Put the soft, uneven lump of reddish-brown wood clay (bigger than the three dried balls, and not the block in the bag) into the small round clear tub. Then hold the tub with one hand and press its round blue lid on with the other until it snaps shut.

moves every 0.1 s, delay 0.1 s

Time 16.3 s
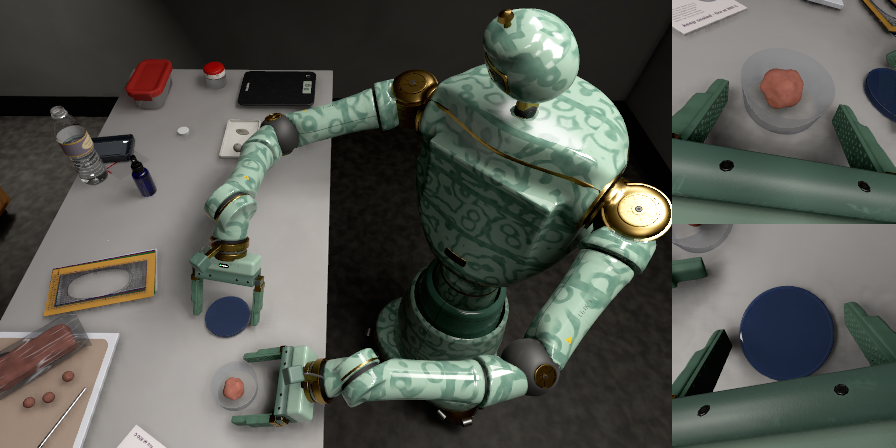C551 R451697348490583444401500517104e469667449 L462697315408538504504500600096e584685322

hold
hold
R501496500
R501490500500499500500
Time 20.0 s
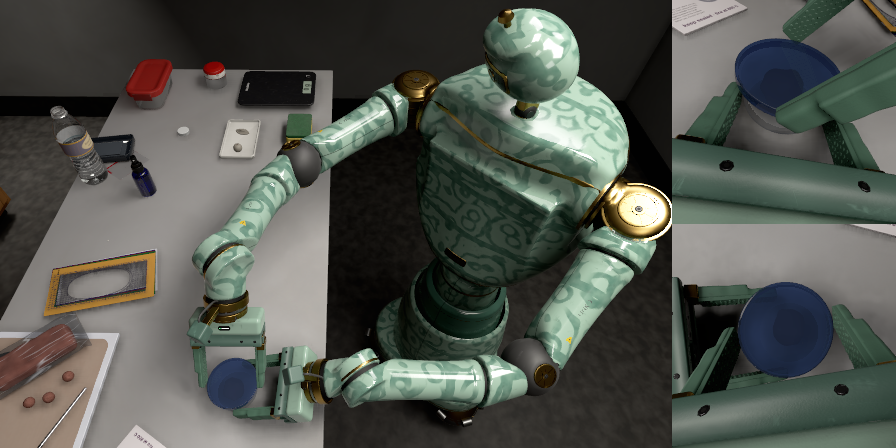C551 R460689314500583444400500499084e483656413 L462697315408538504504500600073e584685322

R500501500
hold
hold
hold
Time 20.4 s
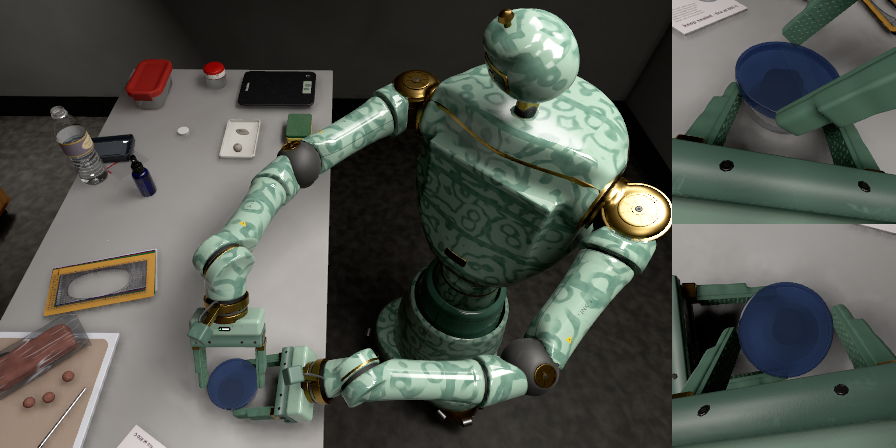C551 R461689314500583444400500499084e483656413 L462697315408538504504500600073e584685322

R500500500
R500502501
R500504501
R500505500
R500506500
R500507500
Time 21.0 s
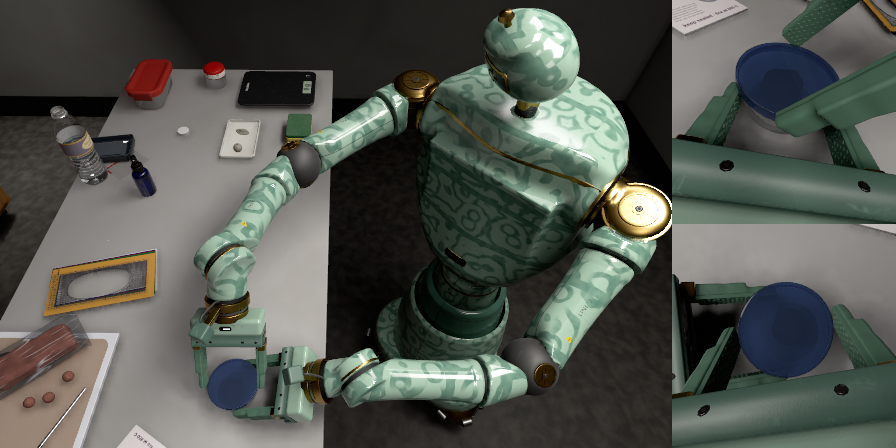C551 R461690314500582443400499499084e483657413 L462697315408538504504500600073e583685322

R500509500
R500511500
R500512501
R500514501
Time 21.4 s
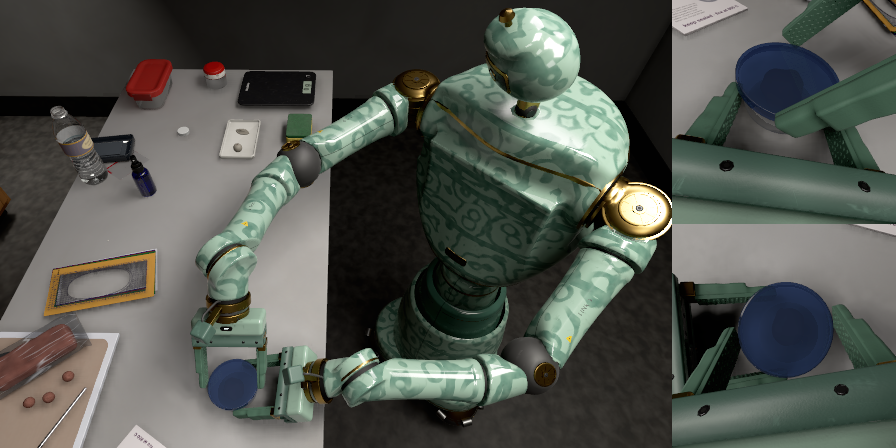C551 R461690314499582443400498499084e482657414 L462697315408538504504500600073e583685322

R500515500
R500516500
R500517500
hold
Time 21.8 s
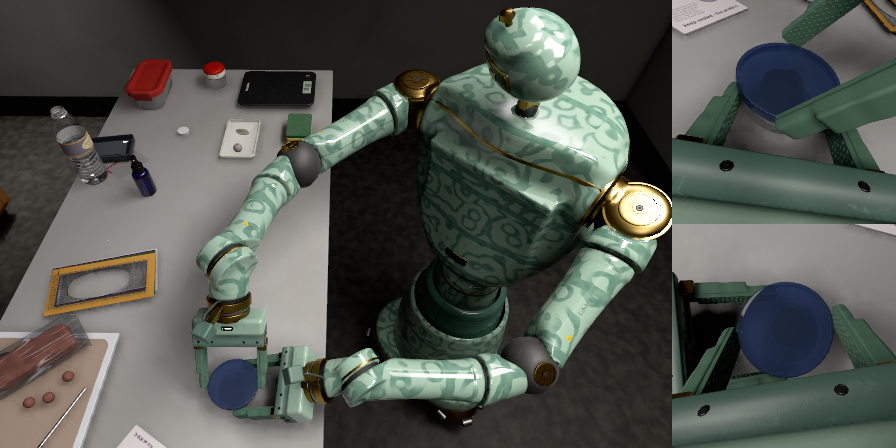C551 R461690314499581442400498498085e482658414 L462698315408538504504500600073e583685322

R499501499500500500500 L499501499
hold
hold
hold
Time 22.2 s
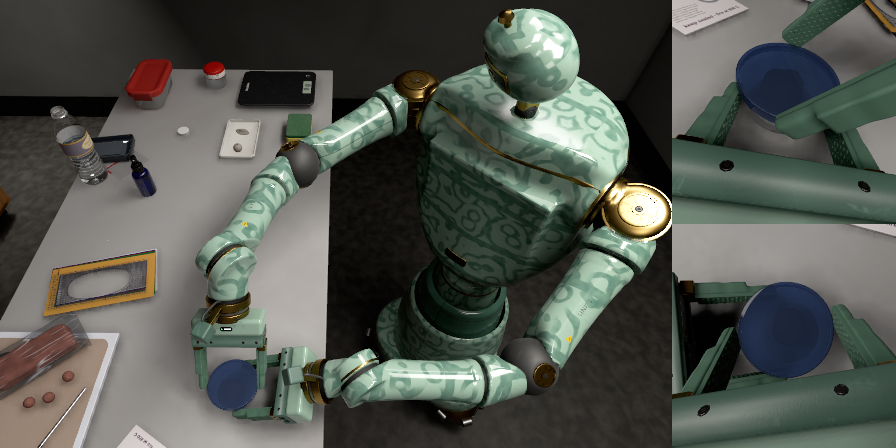C551 R461690314499581442400498498084e482658414 L462697314408538504504500600073e583685322

L500501500
hold
R500500500
R500499500
R500498500
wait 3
R500498501500500500510 L501501501500500500523
hold
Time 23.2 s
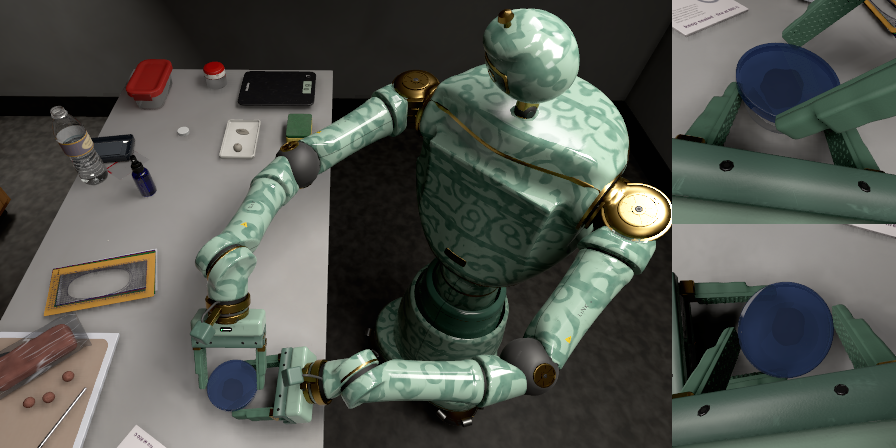C551 R460690314499581442400498498084e482658414 L461697314408538504504500600078e583685322

hold
L500501499
R501497501 L504499499
R501492504 L511496498
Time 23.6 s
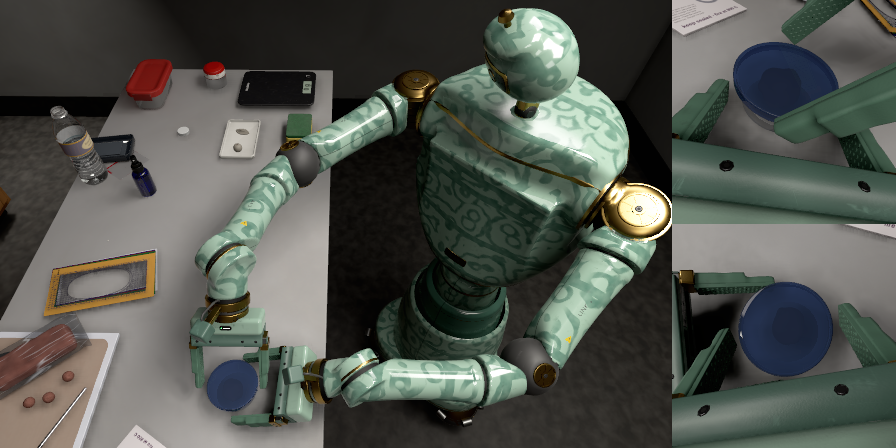C551 R460689314499581442400498498094e482658414 L462697315407538504504500600095e583685322

R500485508 L521490498
R500479511 L531484499
R498474516 L535477499
R495469521 L532472499
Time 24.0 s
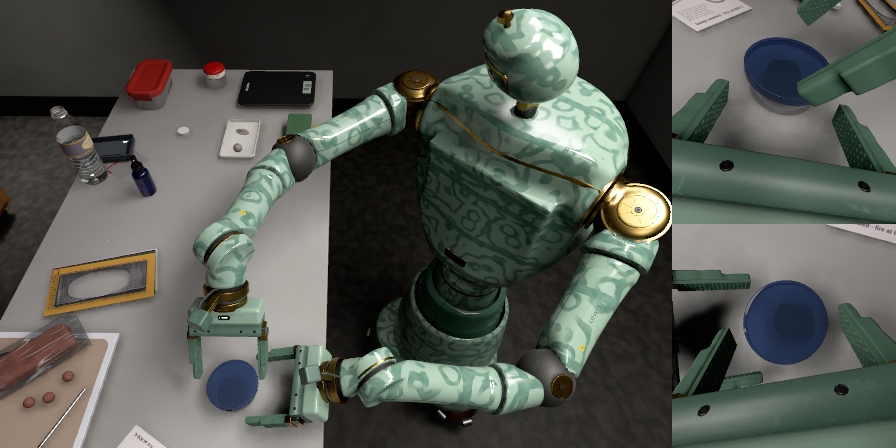C551 R460684317499581442400498499094e480655417 L470694314408538504504500600096e591687317

R492469522 L526473499
R492473520 L518478500
R494480516 L511486500
R495486512
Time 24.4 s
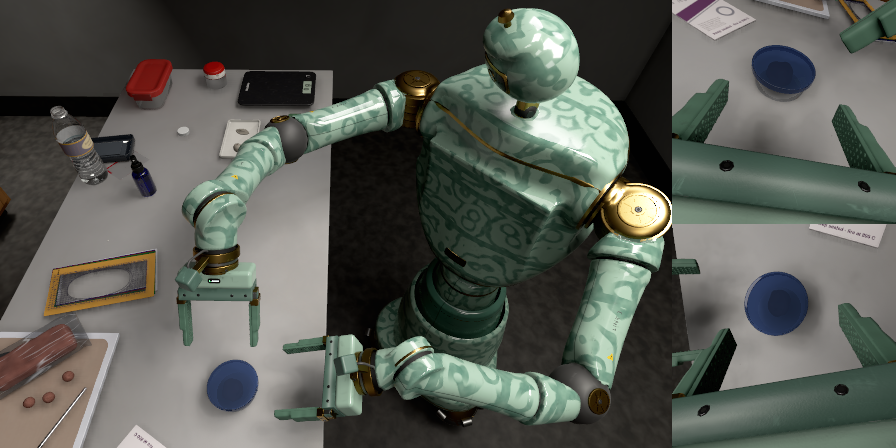C551 R457671326499581442400498499094e475649424 L481683313408538504504500600096e601685310

R497491507 L501498500
hold
hold
hold
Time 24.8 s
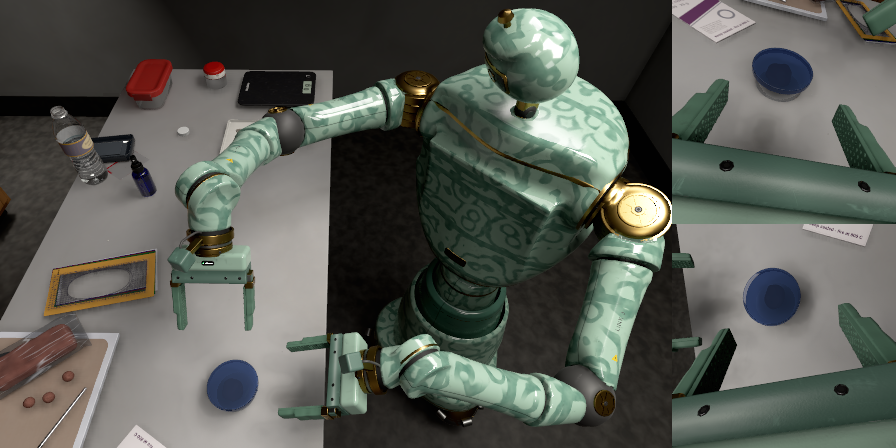C551 R456667329499581442400498499094e474647427 L482682313408538504504499600096e601684310

hold
hold
hold
hold
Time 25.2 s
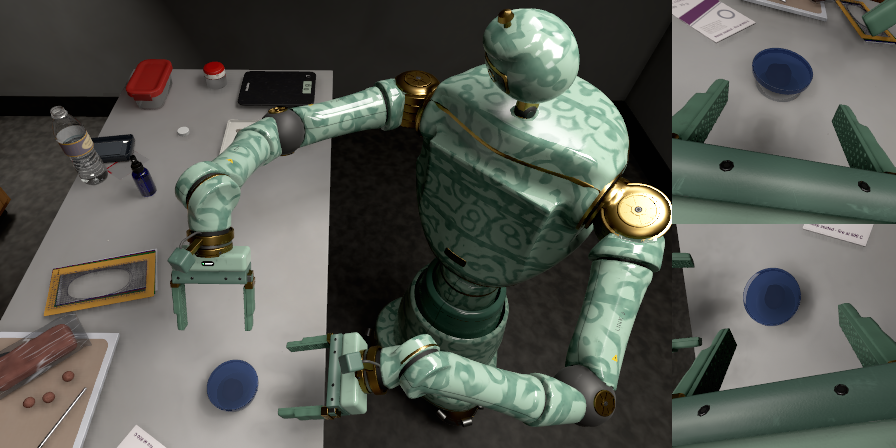C551 R456667329499582442400498498094e474647427 L482682313408538504504499600096e601684310

hold
hold
hold
hold
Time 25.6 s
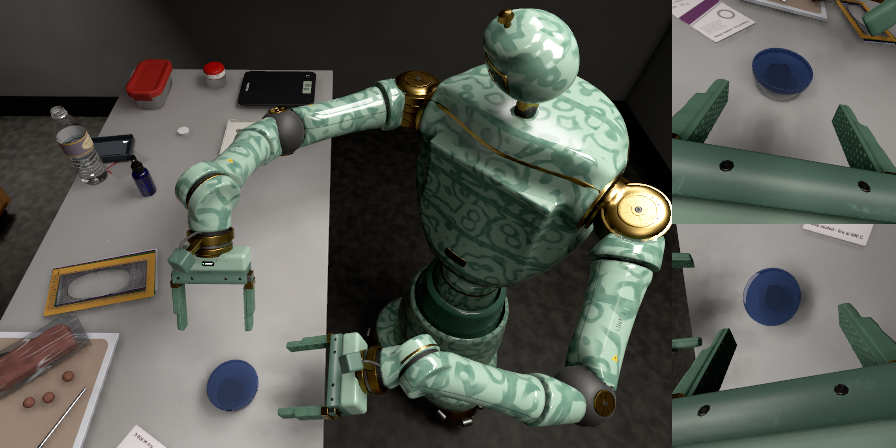C551 R456667329499582442400498498094e474647427 L482682313408538504504499600096e601684310

done
